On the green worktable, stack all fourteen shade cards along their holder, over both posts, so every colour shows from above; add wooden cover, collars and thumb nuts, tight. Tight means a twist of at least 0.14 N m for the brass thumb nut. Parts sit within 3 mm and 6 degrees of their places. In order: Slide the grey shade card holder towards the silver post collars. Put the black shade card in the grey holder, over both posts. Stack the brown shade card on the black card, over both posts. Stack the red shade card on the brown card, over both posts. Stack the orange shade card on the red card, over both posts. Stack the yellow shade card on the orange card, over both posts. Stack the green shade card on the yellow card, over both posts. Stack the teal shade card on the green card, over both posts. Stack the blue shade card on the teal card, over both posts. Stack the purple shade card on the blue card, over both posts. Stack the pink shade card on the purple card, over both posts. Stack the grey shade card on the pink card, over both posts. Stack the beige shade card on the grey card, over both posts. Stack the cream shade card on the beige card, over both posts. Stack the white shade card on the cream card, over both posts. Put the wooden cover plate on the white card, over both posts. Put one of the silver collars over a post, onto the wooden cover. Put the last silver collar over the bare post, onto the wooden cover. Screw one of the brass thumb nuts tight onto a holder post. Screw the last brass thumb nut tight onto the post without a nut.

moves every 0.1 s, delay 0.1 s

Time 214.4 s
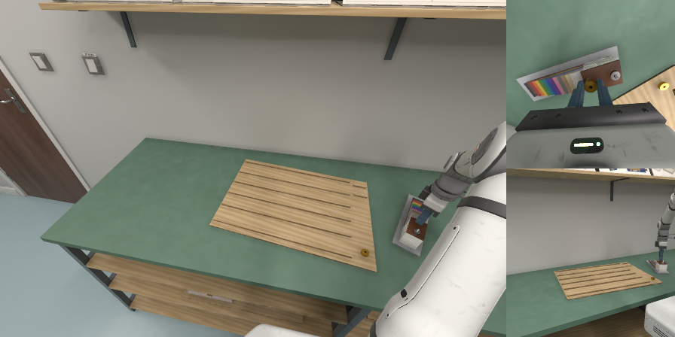C541 R642655361500600500416500446024e589544304

R500499500500552500500
R500499500500551500500
R500499500500543500500
R500499500500532501515
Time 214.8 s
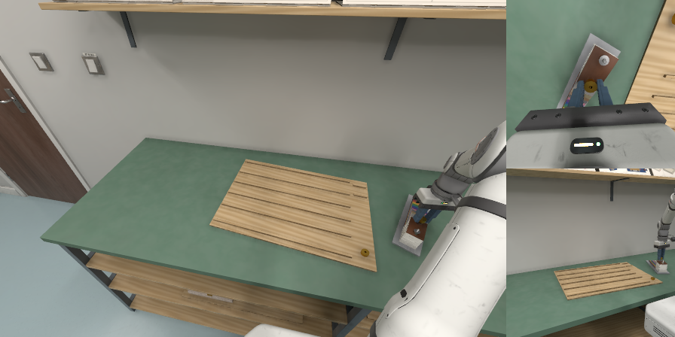C541 R642655361500600500402500520024e589544304

R500499500500518500509
hold
hold
hold
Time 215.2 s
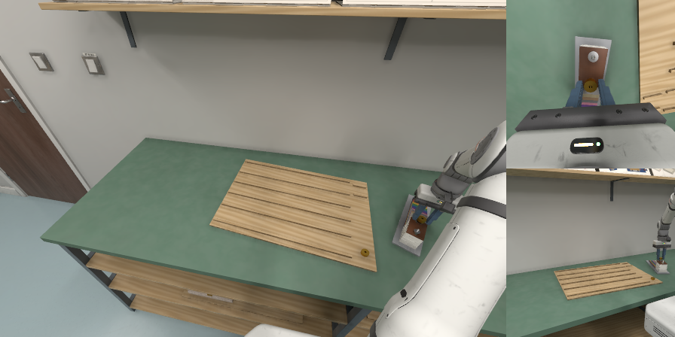C541 R642655361501600500413501549033e589544304

hold
R499500500500487500500
R499500500500473500500
R500500500500459500500
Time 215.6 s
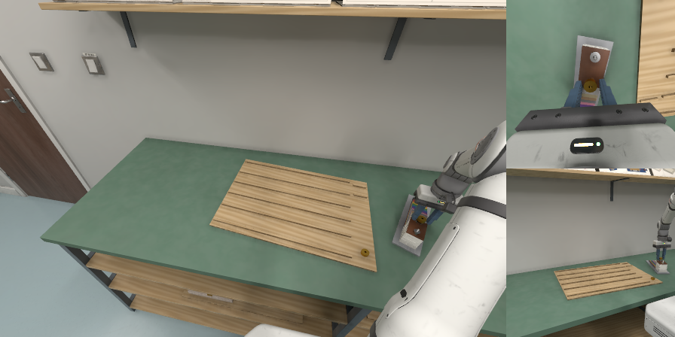C541 R642655362501600500407501537033e589544304

R500500499500449500500
R500500499500444500500
R500500500500444500500
R500500500500444500500
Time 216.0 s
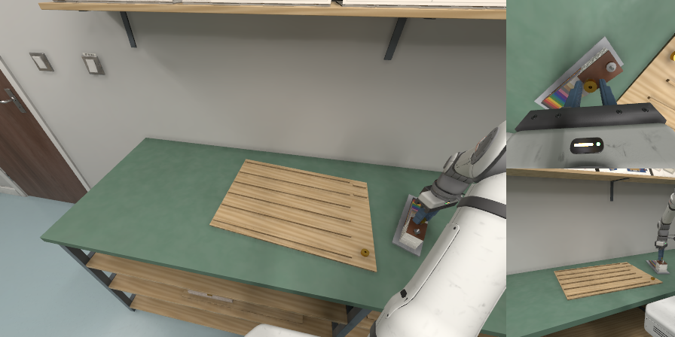C541 R642655361500600500407500463033e589544304

R500500500500443500500
R500499500500443500500
R500499500500444500500
R500500500500444500500
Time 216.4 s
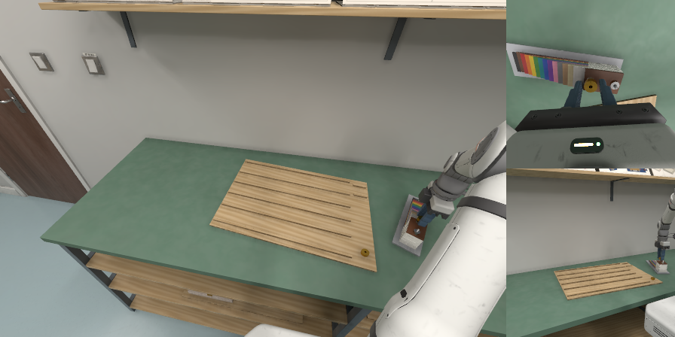C541 R642655361500600500465500406033e589544304

R500500500500443500500
R500500500500443500500
R500500499500444500500
R500500499500444499500
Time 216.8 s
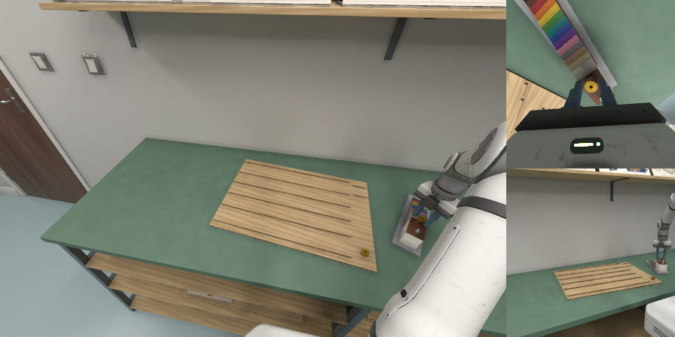C541 R642655362500600500546500411033e589544304

R500500500500443499500
R500500500500443500500
R500500500500444500500
R500500500500444500500
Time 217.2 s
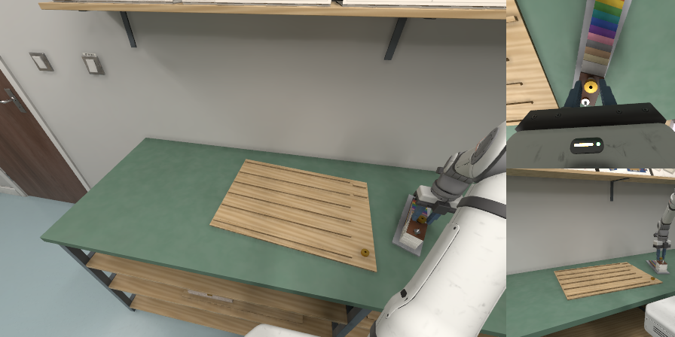C541 R642655361500600500597500475033e589544304

R500500500500443500500
R500500500500443500500
R500500500500444499500
R500499500501444499500
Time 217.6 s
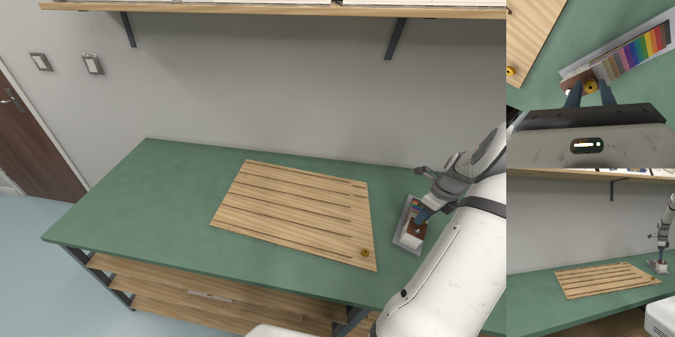C541 R642656361500600500583500556033e589545304

R500499500500444500500
R500500499500443500500
R500501500500445500500
R500500500500454499500
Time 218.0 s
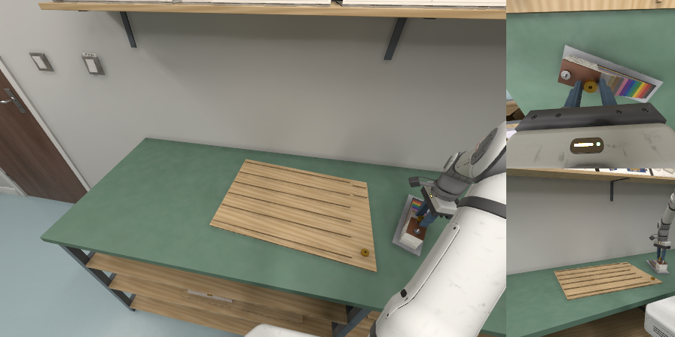C541 R642656361500600500514500599033e589545304

R500500500500466499500
R500499500500481500500
hold
hold
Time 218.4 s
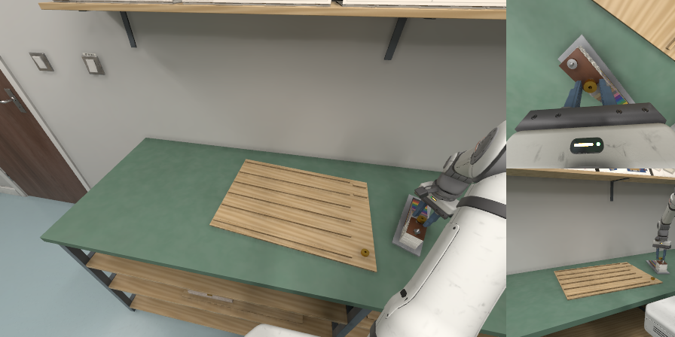C541 R642655361500600500472500596033e589545304

hold
R500500500501500500479
hold
R500500499500500500500
hold
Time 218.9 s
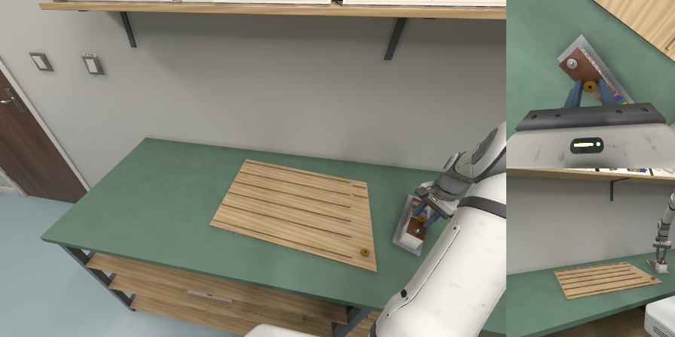C541 R642655362500600501472499596031e589544304

hold
hold
R499500500500506500500
R499500500500518500500
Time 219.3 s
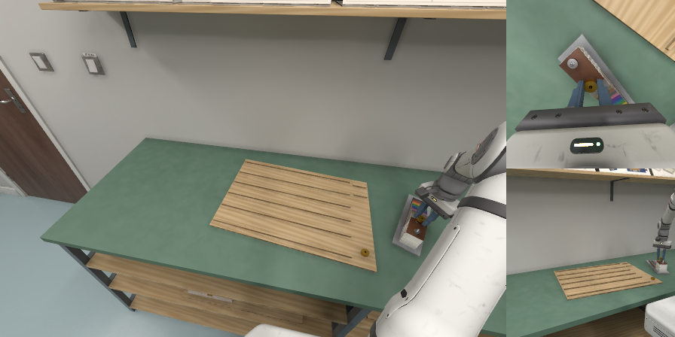C541 R642655361500600500472500596024e589544304

R499500500500531501500
R499500500500543501500
R499500500500550501500
R499500500500553500500
